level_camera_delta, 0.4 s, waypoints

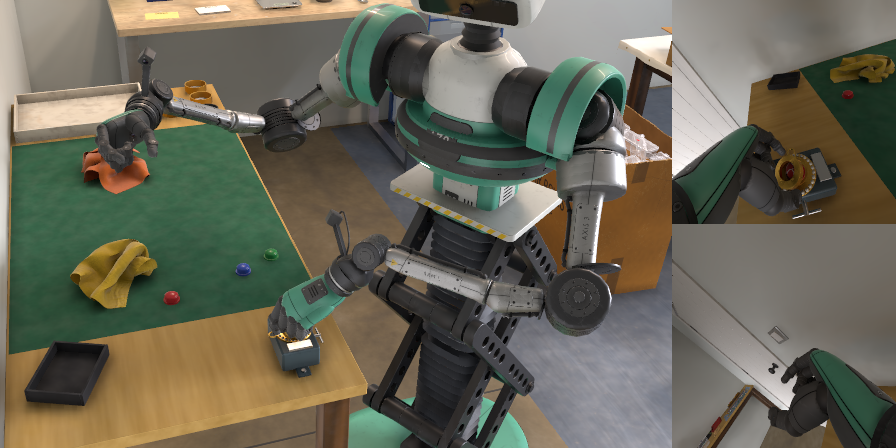R -312 602 1164, 52 10 -85, -85 -6 -53, 24, tips 15 20 124, 15 74 125, 6 44 75, -10 40 66, -21 39 59. L -53 914 1122, -15 93 33, 90 -2 45, 35, tips 15 -12 125, 15 -82 126, 6 -44 75, -10 -40 66, -21 -39 60. Base. Camera 983, 1 53 85, 100 -2 0

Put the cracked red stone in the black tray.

R500500500500500500499t500501500i499500500m500500500r500500500l500500500 L500503500500500500476t501479497i502520497m500500496r500500498l500500498 B500500500
